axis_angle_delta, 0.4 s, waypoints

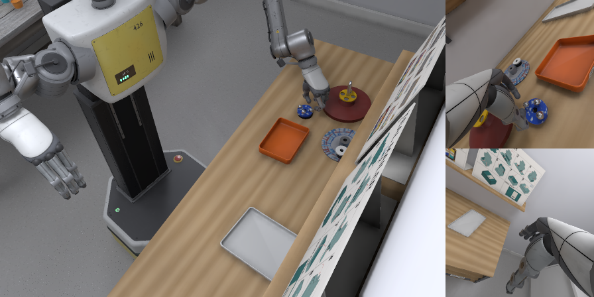R 443 -409 496, 0 0 -100, 100 0 0, 104, tips 9 -10 133, 25 112 135, 7 113 135, -11 113 131. L 506 430 42, 2 -1 -100, -96 27 -2, 14, tips 16 -29 123, 18 -72 124, 7 -47 80, -11 -44 71. Base. Camera 1070 -522 1187, -46 41 -78, 73 68 -7

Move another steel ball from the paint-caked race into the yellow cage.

right position: 0.0 0.0 0.0; rotation: 0.90 0.43 -0.03 0.1
left position: 0.2 -0.4 -2.3; thumb: 0.0 -0.1 0.0; index: 0.0 0.0 0.0; middle: 0.0 0.0 -0.1; ring: 0.0 0.0 0.0
base: 0.0 0.0 0.0
